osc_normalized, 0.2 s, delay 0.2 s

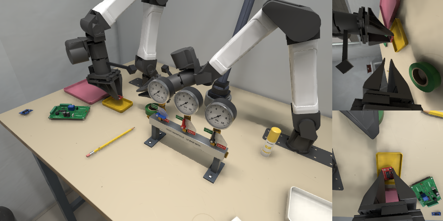R 248 -293 43, -1 13 -99, 96 27 3, 24. L 219 -210 77, 68 -64 -37, -16 36 -92, 14. Camera 673 207 436, -68 -45 -58, -58 81 4

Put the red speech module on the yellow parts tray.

[-0.001, 0.003, -0.047, 0.000, 0.000, 0.000, 0.46, 0.000, 0.000, 0.000, 0.000, 0.000, 0.000, 0.63]
